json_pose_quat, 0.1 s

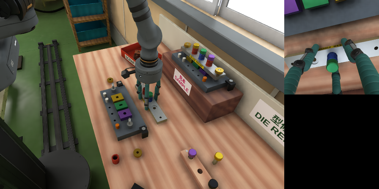R 571 -94 18, 0 0 -100, -50 87 0, 63. Base. Camera 336 -571 580, 28 65 -70, 92 -39 1
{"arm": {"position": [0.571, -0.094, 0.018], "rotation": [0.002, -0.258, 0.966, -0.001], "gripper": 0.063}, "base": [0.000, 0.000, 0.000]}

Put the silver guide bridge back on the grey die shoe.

{"arm": {"position": [0.570, -0.094, 0.023], "rotation": [0.001, -0.258, 0.966, -0.001], "gripper": 0.050}}
